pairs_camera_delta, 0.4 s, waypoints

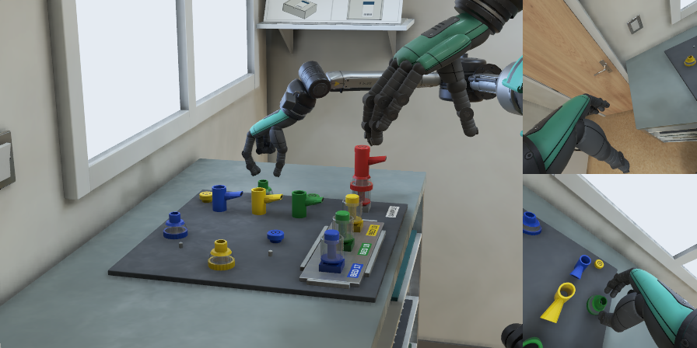R 10 -10 1729, 2 96 28, -92 -9 37, 33, tips 15 23 125, 24 71 125, 6 71 126, -10 40 66, -22 39 60. L 187 -52 949, 2 96 28, 99 -5 10, 96, tips 15 12 123, 21 -106 124, 4 -106 125, -13 -107 122, -28 -104 102. Base. Camera 553, -2 -96 -28

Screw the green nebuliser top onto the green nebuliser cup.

R: position x=-4 y=+5 z=+6 rotation rx=+0.4 ry=+0.6 rz=+0.2 grip=+1 thumb thumb_x=+0 thumb_y=+0 thumb_z=+0 index index_x=+0 index_y=+0 index_z=+0 ring ring_x=+0 ring_y=+0 ring_z=+0 little little_x=+0 little_y=+1 little_z=+0 | L: position x=+0 y=+0 z=+0 | base forward=+0 left=+0 turn_left=+0.0
